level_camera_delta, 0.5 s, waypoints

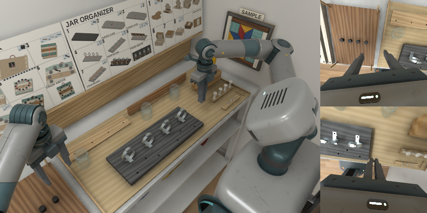R 196 739 846, 5 100 -4, 71 -1 70, 8. L -345 702 434, 0 100 0, 51 0 86, 77. Base. Camera 887, 0 68 73, 100 0 0

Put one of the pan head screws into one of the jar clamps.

R323484411499500500493 L499500500500500500500 B500500500
